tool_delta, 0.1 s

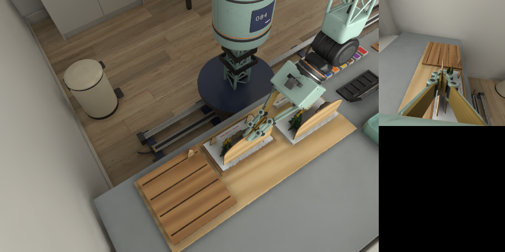R 130 812 441, -62 67 -40, -54 0 84, 1. Camera 965, -7 86 51, 100 8 0

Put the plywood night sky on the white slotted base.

R499500501500500500499
